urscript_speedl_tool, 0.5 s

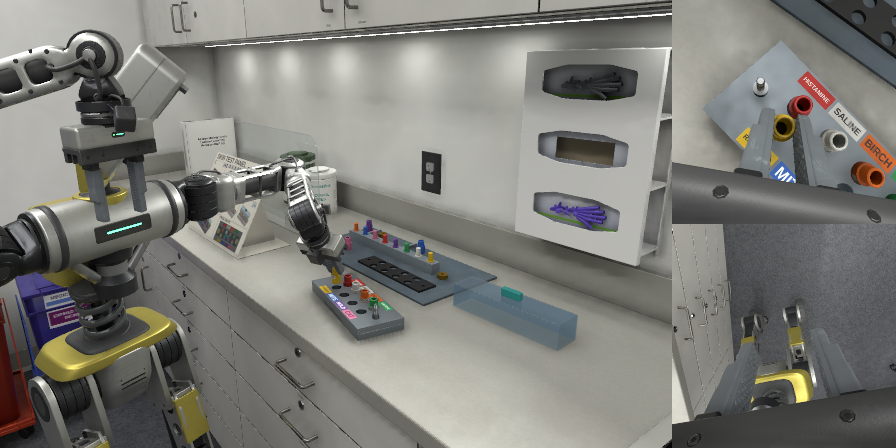R -314 204 740, 0 100 0, -63 0 -78, 47. L -21 524 1260, 31 83 47, 84 0 -55, 18. Base. Camera 610, -1 31 95, 100 4 0

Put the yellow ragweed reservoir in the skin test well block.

speedl(in_tool([0.000, 0.000, 0.000, 0.00, 0.00, 0.00]), a=5) # right
rq_move(147) # right
speedl(in_tool([-0.026, 0.000, 0.040, 0.00, 0.00, 0.00]), a=5) # left
rq_move(254) # left
set_base([0.000, 0.000, 0.000])
